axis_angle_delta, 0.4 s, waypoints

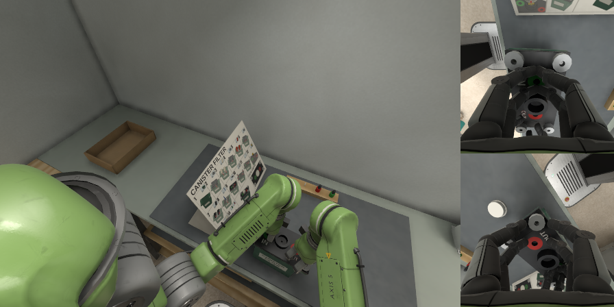R 363 -77 964, -1 0 -100, -79 61 0, 33, tips 19 -24 147, 18 24 147, -18 24 147, -18 -24 147. L 393 48 956, 0 0 -100, 100 -3 0, 0, tips 19 2 145, 18 -7 145, -18 -3 145, -18 6 145. Base. Camera 100 36 1636, 60 31 -74, 46 -89 0

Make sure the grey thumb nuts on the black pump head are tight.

right position: 0.1 0.0 -0.6; rotation: 0.03 -0.06 -1.00 1.6; gripper: 3.3; thumb: 0.0 -0.1 0.0; middle: 0.0 0.0 0.0; ring: 0.0 0.0 0.0
left position: -0.2 0.2 -0.9; rotation: -0.98 0.18 0.06 0.5; thumb: 0.0 -2.5 -1.7; index: 0.0 3.8 -2.7; middle: 0.0 3.7 -2.8; ring: 0.0 -3.7 -2.7
base: 0.0 0.0 0.0
